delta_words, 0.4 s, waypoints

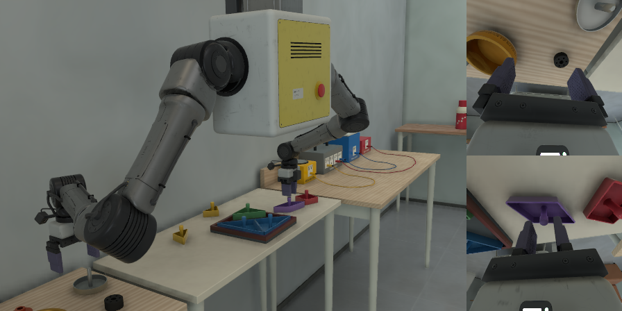R 213 518 1820, 0 100 0, 60 0 80, 32. L -404 452 1054, 0 100 0, 59 0 81, 94. Base. Camera 1357, -1 19 98, 100 4 0

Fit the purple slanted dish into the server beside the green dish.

R left 1 down 24 L right 0 B500500500
